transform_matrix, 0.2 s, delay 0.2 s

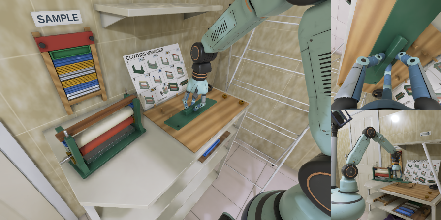R 436 -134 105, 1 -1 -100, 100 4 1, 24, tips 0 -10 147, 18 18 151, -18 18 151. Base. Camera 102 371 524, 57 -56 -60, -68 -73 3
matrix: -0.045 0.999 0.013 0.436 0.999 0.045 -0.005 -0.134 -0.006 0.013 -1.000 0.105; gripper: 0.024; thumb: 0.000 -0.010 0.147; index: 0.018 0.018 0.151; middle: -0.018 0.018 0.151
base: 0.000 0.000 0.000

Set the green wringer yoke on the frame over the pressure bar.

matrix: -0.103 0.992 0.070 0.463 0.995 0.102 0.009 -0.050 0.002 0.071 -0.997 0.161; gripper: 0.009; thumb: 0.000 0.014 0.132; index: 0.012 0.004 0.147; middle: -0.012 0.003 0.146
